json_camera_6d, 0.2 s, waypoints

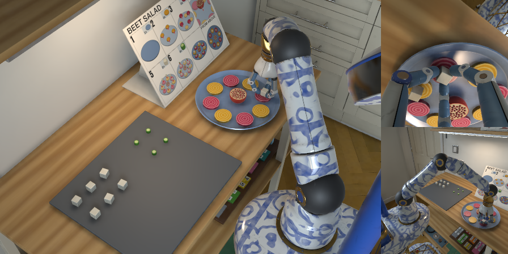R 254 -123 1568, 0 67 74, -57 61 -56, 22, tips 0 -18 145, 17 9 146, -17 9 146. Base. Camera 1127, 0 -66 -75
{"arm": {"position": [0.254, -0.123, 1.568], "rotation": [0.825, 0.418, -0.380, -0.565, 0.609, -0.556], "gripper": 0.022, "thumb": [0.000, -0.018, 0.145], "index": [0.017, 0.009, 0.146], "middle": [-0.017, 0.009, 0.146]}, "base": [0.000, 0.000, 0.000]}

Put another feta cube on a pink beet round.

{"arm": {"position": [0.254, -0.120, 1.570], "rotation": [0.829, 0.417, -0.372, -0.559, 0.611, -0.560], "gripper": 0.007, "thumb": [0.000, -0.018, 0.145], "index": [0.013, 0.008, 0.145], "middle": [-0.014, 0.008, 0.145]}, "base": [0.000, 0.000, -0.001]}
